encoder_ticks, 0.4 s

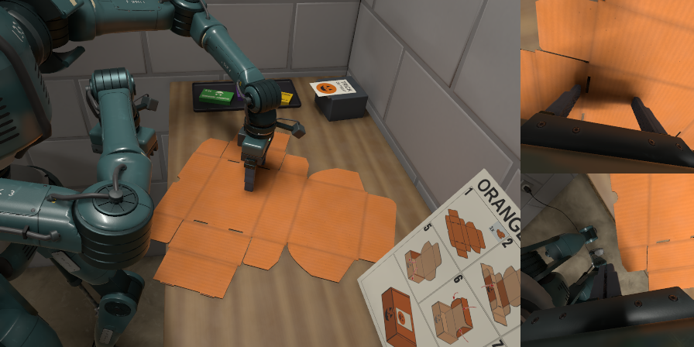R joints 77 -5 -92 111 -101 94 31, 233 96 94, -1 0 -100, 100 -8 -1, 2. L joints 77 49 -96 95 -98 78 -141, 463 253 15, -5 1 -100, -14 -99 0, 91. Torso joints 457. Base. Camera 552 -491 660, -8 75 -65, 99 14 4
2929,1990,1005,3314,894,3114,2399,2,2927,2607,958,3126,930,2931,444,91,457,0,0,2048

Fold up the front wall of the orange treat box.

2866,1920,923,3162,820,3039,2378,0,2920,2606,957,3119,928,2921,431,91,457,0,0,2048
